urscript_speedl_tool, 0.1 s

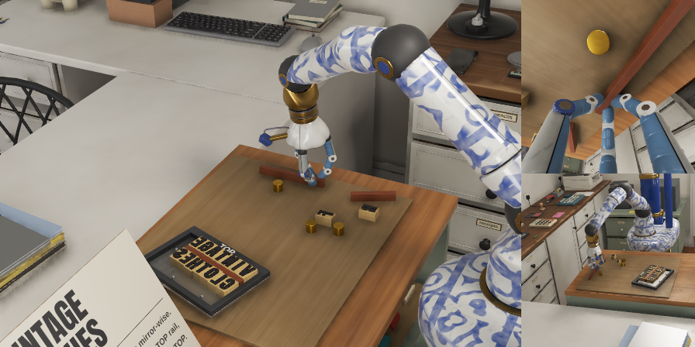R 74 957 1473, 13 99 2, 41 -7 91, 11, tips 0 -16 147, 10 7 147, -10 6 147. Base. Camera 988, -2 54 84, 100 5 0

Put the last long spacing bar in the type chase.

speedl(in_tool([-0.005, 0.003, -0.040, 0.00, 0.00, 0.00]), a=5)
rq_move(255)
set_thumb([0.000, 0.000, 0.000])
set_index([0.000, 0.000, 0.000])
set_middle([0.000, 0.000, 0.000])
set_base([0.000, 0.000, 0.00])
